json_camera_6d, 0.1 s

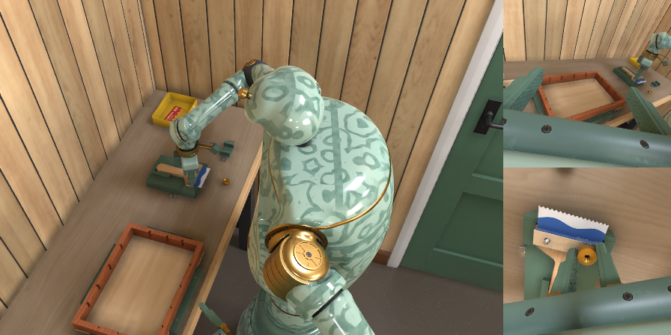R -191 28 1596, 0 66 75, 20 74 -64, 24. L -148 333 1048, -63 -48 61, 77 -50 40, 110. Base. Camera 2138, 1 -66 -75
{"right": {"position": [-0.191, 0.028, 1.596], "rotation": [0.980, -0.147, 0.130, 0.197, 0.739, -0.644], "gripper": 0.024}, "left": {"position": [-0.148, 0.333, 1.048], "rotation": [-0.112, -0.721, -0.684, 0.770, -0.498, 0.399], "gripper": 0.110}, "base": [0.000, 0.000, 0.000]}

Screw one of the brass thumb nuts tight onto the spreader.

{"right": {"position": [-0.192, 0.028, 1.596], "rotation": [0.958, 0.216, -0.188, -0.287, 0.721, -0.631], "gripper": 0.000}, "left": {"position": [-0.148, 0.333, 1.048], "rotation": [-0.112, -0.721, -0.684, 0.770, -0.498, 0.399], "gripper": 0.110}, "base": [0.000, 0.000, 0.000]}
